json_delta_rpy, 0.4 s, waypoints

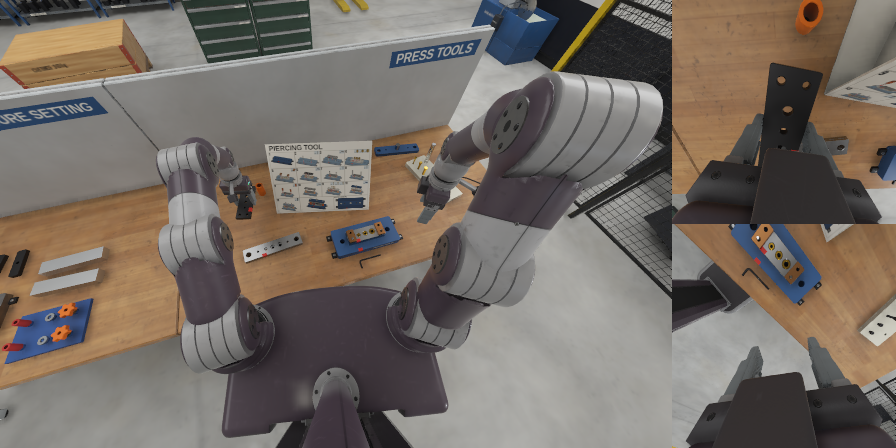R 355 -297 314, 0 0 -100, 93 -37 0, 66. L 564 306 140, 0 0 -100, -4 -100 0, 56. Base. Camera 11 -4 863, 50 -5 -86, -9 -100 0

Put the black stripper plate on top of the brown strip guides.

{"right": {"position": {"x": -0.4, "y": -1.7, "z": -0.7}, "rotation": {"roll": 0.1, "pitch": 0.0, "yaw": 0.0}}, "left": {"position": {"x": -33.7, "y": -155.8, "z": -0.3}, "rotation": {"roll": 0.3, "pitch": -0.1, "yaw": -27.6}, "grip": 0.49}}
